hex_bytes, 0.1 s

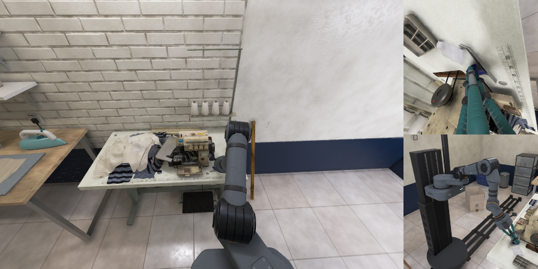R 101 828 664, -14 79 60, 19 62 -76, 4. Base. Camera 1596, 0 64 77, 100 0 0

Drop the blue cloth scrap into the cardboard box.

7F47C8758800800800FFF800800800
